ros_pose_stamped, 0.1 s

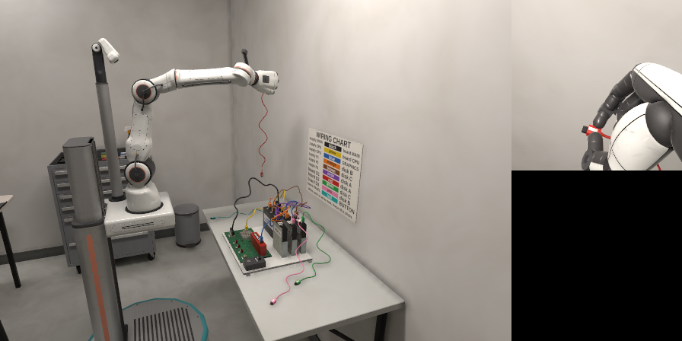R 708 101 776, 24 95 -19, 97 -25 -5, 0, tips 24 50 155, 26 80 157, 9 64 89, -15 61 79, -31 59 72. Base. Camera 69 -1474 814, 34 90 -29, 94 -35 -1
pose: {position: {x: 0.7084, y: 0.1005, z: 0.7761}, orientation: {x: -0.621, y: -0.459, z: -0.491, w: 0.403}}
gripper: {position: 0.0003}
thumb: {thumb_x: 0.0244, thumb_y: 0.0501, thumb_z: 0.1546}
index: {index_x: 0.0258, index_y: 0.0796, index_z: 0.1570}
middle: {middle_x: 0.0095, middle_y: 0.0639, middle_z: 0.0893}
ring: {ring_x: -0.0147, ring_y: 0.0607, ring_z: 0.0795}
little: {little_x: -0.0310, little_y: 0.0589, little_z: 0.0725}
base: {forward: 0.0000, left: 0.0000, turn_left: 0.000}

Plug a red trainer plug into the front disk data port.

pose: {position: {x: 0.6873, y: 0.0544, z: 0.7910}, orientation: {x: -0.626, y: -0.456, z: -0.493, w: 0.396}}
gripper: {position: 0.0000}
thumb: {thumb_x: 0.0271, thumb_y: 0.0669, thumb_z: 0.1471}
index: {index_x: 0.0300, index_y: 0.0617, index_z: 0.1460}
middle: {middle_x: 0.0095, middle_y: 0.0640, middle_z: 0.0893}
ring: {ring_x: -0.0143, ring_y: 0.0606, ring_z: 0.0794}
little: {little_x: -0.0303, little_y: 0.0589, little_z: 0.0725}
